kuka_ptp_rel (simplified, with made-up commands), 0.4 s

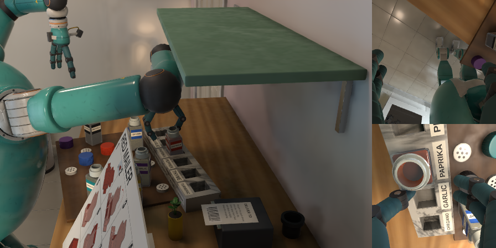R joints 110 79 -76 114 -76 89 83, 448 -233 95, -1 -1 -100, -92 40 1, 50, tips 0 -34 145, 12 34 146, -12 34 146. L joints 133 85 -72 129 -53 97 -13, 321 196 219, 0 0 -100, 0 -100 0, 126, tips 0 75 145, 12 -74 147, -12 -74 147. Torso joints 424. Base. Camera -191 -1180 617, 56 73 -40, 80 -61 0

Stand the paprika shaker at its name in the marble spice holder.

R: PTP_REL {A1 1.28, A2 -7.79, A3 0.57, A4 -2.03, A5 0.01, A6 1.55, A7 -0.71}
R: GRIP(50.9)
R: SET_thumb({thumb_x 0.0, thumb_y -3.0, thumb_z 0.1})
L: PTP_REL {A1 -0.11, A2 0.09, A3 -0.04, A4 -0.06, A5 -0.08, A6 -0.01, A7 -0.18}
